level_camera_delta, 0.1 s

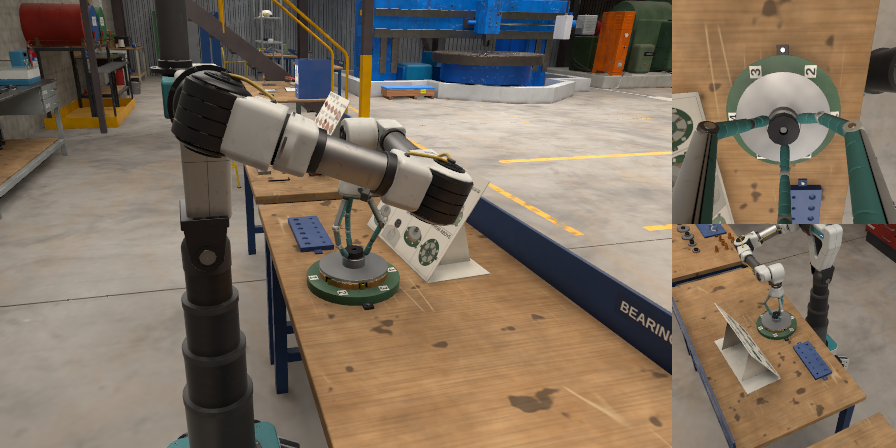R 52 521 1141, 0 100 0, -96 0 28, 48, tips 0 -31 199, 28 12 199, -25 16 199. Base. Camera 1434, 1 37 93, 100 -1 0

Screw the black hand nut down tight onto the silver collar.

R495465498500500500505t500497500i503503500m496501500 B500500500
